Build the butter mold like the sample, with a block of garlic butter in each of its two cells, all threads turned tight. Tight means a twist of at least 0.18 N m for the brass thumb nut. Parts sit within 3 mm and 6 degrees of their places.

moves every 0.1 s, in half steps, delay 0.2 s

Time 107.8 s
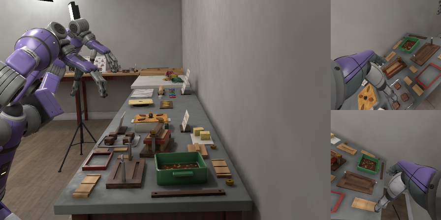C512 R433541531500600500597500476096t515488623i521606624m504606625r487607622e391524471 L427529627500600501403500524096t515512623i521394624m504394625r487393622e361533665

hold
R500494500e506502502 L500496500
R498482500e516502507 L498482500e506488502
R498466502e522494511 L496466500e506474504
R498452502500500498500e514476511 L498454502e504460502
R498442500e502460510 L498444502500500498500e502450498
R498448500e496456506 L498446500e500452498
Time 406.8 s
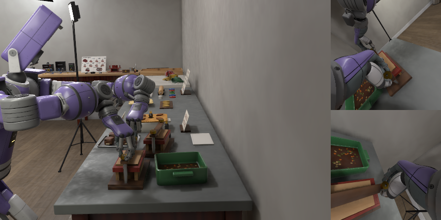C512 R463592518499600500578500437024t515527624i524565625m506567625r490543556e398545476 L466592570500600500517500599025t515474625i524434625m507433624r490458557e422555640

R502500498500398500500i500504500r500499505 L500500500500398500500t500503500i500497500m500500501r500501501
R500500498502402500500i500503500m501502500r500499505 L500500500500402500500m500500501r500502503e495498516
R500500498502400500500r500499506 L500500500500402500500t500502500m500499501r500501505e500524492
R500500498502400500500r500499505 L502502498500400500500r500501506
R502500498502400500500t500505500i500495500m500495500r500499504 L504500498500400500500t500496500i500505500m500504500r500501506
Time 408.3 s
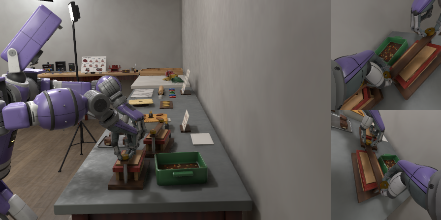C512 R463592518499600499575501567020t514529624i524564625m507564625r490540563e382547465 L466592570500600500405500532020t517471624i523437625m506435625r490460563e421555649

R502498502500602500500r500500497 L504498502498602500500r500500497
R502498502500606500500 L504498502498606500500
R502498500500608498500r500501497 L504498500498608500500r500499497
R502498500498612500500 L504498500498614500500
R502498500498614500500t503511498i499494499 L502498498498614502500t499490497i499504498e518480397
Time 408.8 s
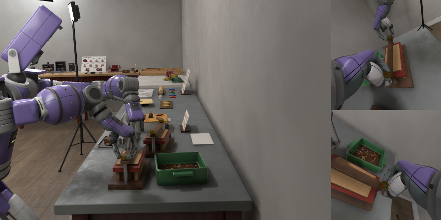C512 R463592518499600500599501485020t514529624i523564625m506563624r490540559e386545467 L466592570500600501465499594019t516471624i524438625m506436625r490460559e420557653

R502498500498588500500t501505499i500498499m500498499r500500501 L500498498498586502500t499495499i500502499m500502499r500500501
R502498500498544500500t500500499i500501500m500501500r500499501 L500496496498544500500t500501500i500499500m500499500r500501501
R500498500498484502500t500499500i500501500 L498498498500486500500
R498498500498430502500t501499500i500502500m500502500e454498458 L498498498500432500500t500501500i500498500m500498500
R498500500500400502500t501498500i500503500m500502500 L498500500500400500500t500501499i500497500m500497500e484506603
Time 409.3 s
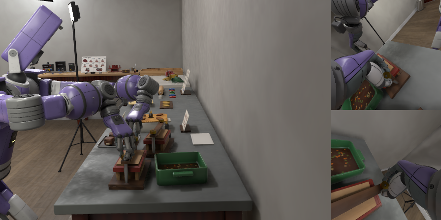C512 R463592518500600500560500420022t513527624i524565625m506564625r490540558e401545479 L466592570500600500541500591022t517473625i524437625m506436625r490460558e423554635

R498500500500394500500t500497500i500504500m500504500 L498500500498394500500t500503500i500495500m500496500
R498500500500396500500i500503500 L498498500498398500500t499504500i500494500m500495500r500500504
R498502498500400500500t500498500i500501500m500503500r500500501 L498502500498402502500t499502500i500495500r500500505
R500500498502402500500t501498500i500501500r500500504e457502476 L498500498500404500500t499501500r500500505e496506510
R500500498502400500500m500502500r500500505 L500500498500400500500r500500504e503524486
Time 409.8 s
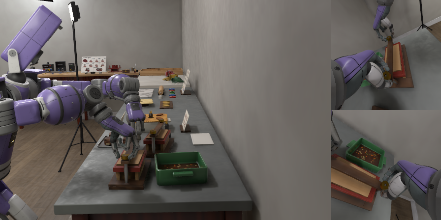C512 R463592518499600499600501492029t513524624i524569625m506568625r490540558e387546468 L466592570500600500459500591031t516477624i524432625m506430625r490460560e420554654

R502498498502402500500i500501500r500500505 L502500498500402500500r500500503
R502502498502402500500t501505500i500496500m501496500r500500505 L502500500500400500500t500495500i500504500m500504500
R502498500502400500500t501505500i500496500m501496500 L502498500500398500500
R500500500500406500500 L500500500500406500500r500500501
R500500502502440498500t500503500e533502519 L500502500502440500500t500496500i500504500m500499500
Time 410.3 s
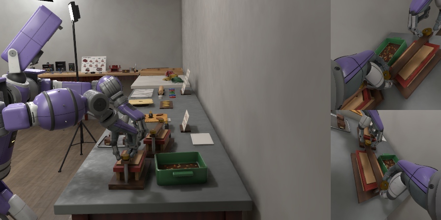C512 R463592518500600499570501571028t515525624i524568625m506568625r490540565e382548465 L466592570500600499404500527029t515475624i524431625m506430625r490460565e421556650

R500500502500472498500t500503500i500501500m500501500 L500502502502472500500t499496500i500504500
Rt500499500i500501500m499500500 L498500502t499500500i500499500m500501500
Rt500504499i500498500m500498500r500500499 Lt500497499i499501500m500503500r500500499
R500500500t501509498i499495499m500495499r500500497 Lt501493498i499503499m500505499r500500497
Rt501511498i499494499m500495499 Lt501491497i499505498m499506498
